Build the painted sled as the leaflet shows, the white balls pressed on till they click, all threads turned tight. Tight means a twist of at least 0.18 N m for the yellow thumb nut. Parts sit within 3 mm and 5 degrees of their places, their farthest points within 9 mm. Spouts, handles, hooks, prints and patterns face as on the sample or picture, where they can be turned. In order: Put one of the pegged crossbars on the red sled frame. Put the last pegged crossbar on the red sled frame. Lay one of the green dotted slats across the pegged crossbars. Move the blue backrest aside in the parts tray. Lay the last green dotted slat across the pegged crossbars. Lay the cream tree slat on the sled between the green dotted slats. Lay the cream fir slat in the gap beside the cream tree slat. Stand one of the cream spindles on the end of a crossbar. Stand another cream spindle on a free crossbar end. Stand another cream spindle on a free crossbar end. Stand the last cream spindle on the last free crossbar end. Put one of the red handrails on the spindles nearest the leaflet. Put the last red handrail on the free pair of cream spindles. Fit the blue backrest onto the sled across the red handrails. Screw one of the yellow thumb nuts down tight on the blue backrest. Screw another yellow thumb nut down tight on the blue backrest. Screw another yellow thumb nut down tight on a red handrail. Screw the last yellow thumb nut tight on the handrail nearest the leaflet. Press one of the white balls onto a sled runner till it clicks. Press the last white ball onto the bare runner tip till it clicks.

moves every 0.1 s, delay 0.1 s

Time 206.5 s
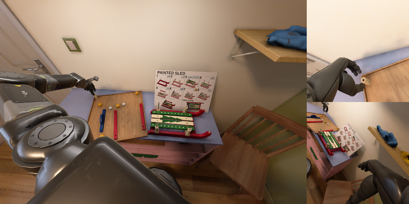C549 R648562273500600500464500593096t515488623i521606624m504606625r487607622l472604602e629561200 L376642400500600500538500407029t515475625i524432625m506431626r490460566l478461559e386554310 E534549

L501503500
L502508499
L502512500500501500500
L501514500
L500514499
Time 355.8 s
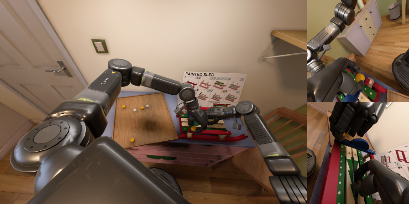C549 R583645334500600501416499555016t515531624i524562625m506562626r490540566l478539559e600597247 L553628316500600500423500563019t519469624i524433625m505436625r490460562l479461555e462562346 E534549

Rm501501500 L500500498500523501500t498466484i497520493r500500497l500500498
L499500498500521501500t495467484l500500498
L500500500500494500500i498522492r500499497l500499498
Lt491468484
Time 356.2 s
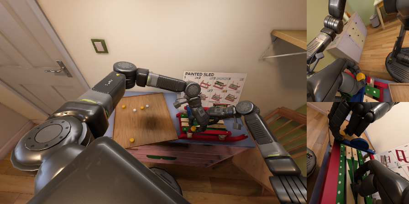C549 R583645334500600501416499555016t516532624i524563625m506562625r490540566l478539559e600597247 L553628316500600501441500581018t524467623i523432625m505437625r491460559l479460553e466565345 E534549

hold
Lt493468484i497520493m500516492r499499499l500499499
hold
Lt496478492i498513496m500510495
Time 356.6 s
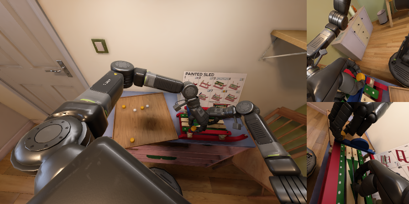C549 R584645334500600501417499555016t516532624i523563625m507562625r490540566l478539559e600597247 L553628316501600501432500573019t521468623i524433625m506436625r490459557l479459552e464564346 E534549

Ri501500501 L500499500t498495498i500503499m500502499r501500500l500501500
Rt498489503 Lt500501500i500499500m500499500l500501501
L501498500t500501500i500499500m500498500
Lt500502500i500499500m500498500
L501498500t500502500i500498500m500497500
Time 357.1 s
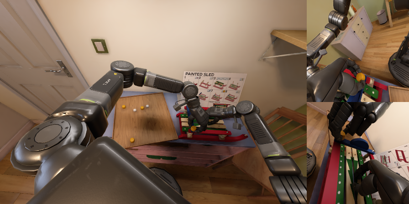C549 R584644334500600501417499555015t516532625i524562626m507563625r490540566l478539559e600597247 L553627316500600501432500573023t522470624i524430626m505434625r491458557l478460552e464564346 E534549

Rt497488502 Lt498508500i500494500m501494500r499501502l501500502
Lt496507501i500495500m501494500r500503503l501502503
Ri500501500 Lt495506501i499498500m501496500r499501506l501501505
Lt496501501i499503500m501500500r500500504
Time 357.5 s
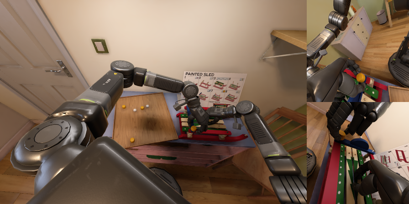C549 R584644334500600501417500555015t516532625i524562626m507563625r490540566l478539559e600597247 L553627316500600501432500573035t519477624i524425626m506428625r491460559l479461554e464564346 E534549

L500492501t497500500i500504500m500501500r500500503
Ri500501500 L498481502i500503500r500500502l500500502
Rt497487502 L486475509500498500500r500500502e483485503
L470476518500496500500r500500502l500500502e463482504
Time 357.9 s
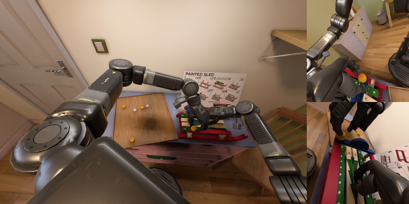C549 R584644334500600501417500555015t516532625i524563626m507563625r490540566l478539559e600597247 L552622317501600501432500573034t516477624i524429626m506429625r490460563l479461558e463563346 E534549

Ri500500499 L454486526500493500500r500500502
L445499530499491501500
L442507532499490501500
R503518496 L441513533499490501500e439500485
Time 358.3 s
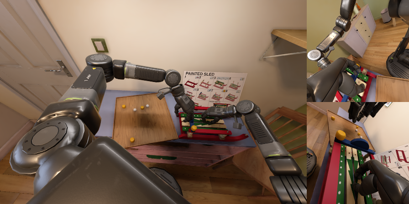C549 R584644334500600501417500555016t515532625i524563625m507563625r490540566l478539559e600597247 L532617327500600501424500566034t515477624i524429626m506429625r490460566l479461559e443557346 E534549

Rt498487501i500500501 L442516532500490501500
L444516532500489501500
Rt498487501 L444516532500489501500
L442515533500488501500
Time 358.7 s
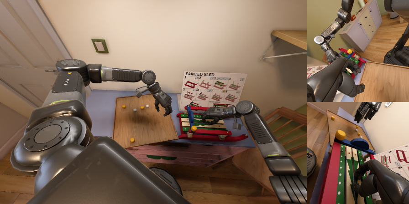C549 R584644334500600501416500555017t515531624i524562625m507562625r490540566l478539559e600597247 L507624340500600500415500553034t515477624i524429626m506429625r490460566l479461560e419559338 E534549

L443515532500488501500
Rt498489502m499500500 L443515533500488500500
Rt498490502 L443515532500489500500
L442516532500489501500
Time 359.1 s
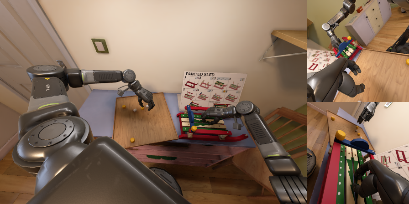C549 R584644334500600501417499555017t515530624i524562625m506562625r490540566l478539559e601597247 L482630353501600500407501538034t515477624i524429626m506429625r490460566l479461560e402558327 E534549

Rt498491502 L443516532500489501500
R504518495 L443516533500490501500
Rm501500500 L445516532499491501500
Rt499492502i500501500 L448516529499492501500
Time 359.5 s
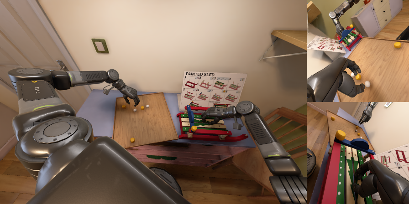C549 R584644334500600501417499555017t515530624i524562625m506562625r490540566l478539559e601597247 L457637367500600500403500523034t515477624i524429626m506429625r490460566l479461560e395557320 E534549

Rt499492503 L458517524500493501500
L470517518e505503506
L484515511500498501500e507503507
Rt499491502 L496510505
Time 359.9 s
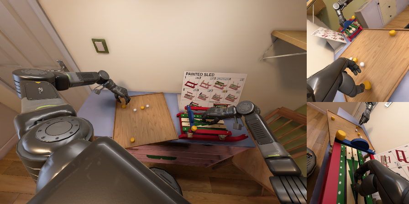C549 R584644334500600501417500555015t515532624i524563625m507562625r490540566l478539559e601597247 L441644375500600499401500515034t515477624i524429626m506429625r490460566l479461560e395558320 E534549

L501508501
Rt499490502i500499500 L502504500
L502502501
Rt499489502
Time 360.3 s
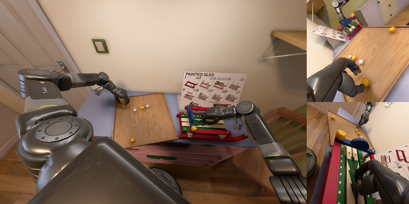C549 R584645334501600501417500555015t515533624i524563625m507562625r490540566l478539559e601597247 L440647376500600499401500515034t515477624i524429626m506429625r490460566l479461560e397559322 E534549

hold
Rt499489502
Rt499489502
hold
Rt499489502
L502498501
hold
Ri500501500
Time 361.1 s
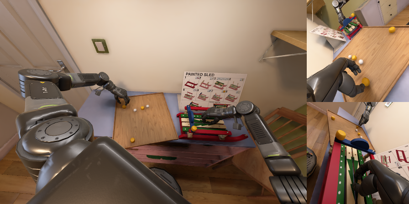C549 R584645334501600501417500555015t515532624i524562625m507562625r490540566l478539559e601597247 L440647376499600499401499515034t515477624i524429626m506429625r490460566l479461560e397559322 E534549

Rt499488502 L502499501500500500500
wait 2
L502505501500499500500
L501510502
Ri501501501 L501513502
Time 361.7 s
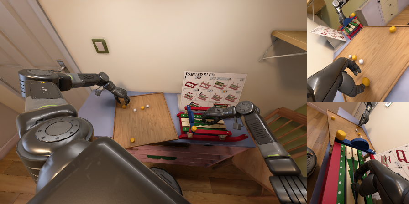C549 R584645334501600501417500555015t515532624i523562625m507562625r490540566l478539559e601597247 L440648376500600500401500514034t515477624i524429626m506429625r490460566l479461560e397559322 E534549

L501514501
Rt500488502 L502514500
L502514500
Rt499489502 L502511501
